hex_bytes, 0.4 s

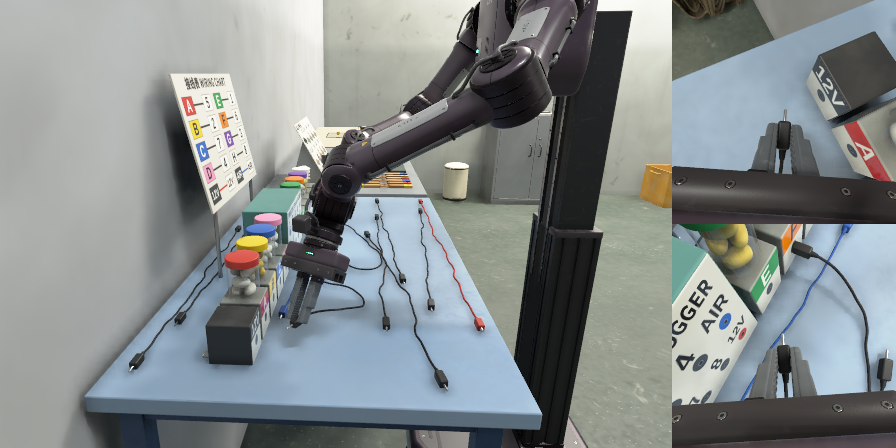R -36 386 1234, -25 84 48, 88 0 47, 13. L -67 398 703, -30 84 -45, -83 0 56, 13. Base. Camera 462, 0 31 95, 100 0 0

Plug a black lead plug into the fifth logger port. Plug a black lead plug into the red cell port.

69E6856B6A0E7FD4EAFFE7D989B7685F780CB23FFF800800800
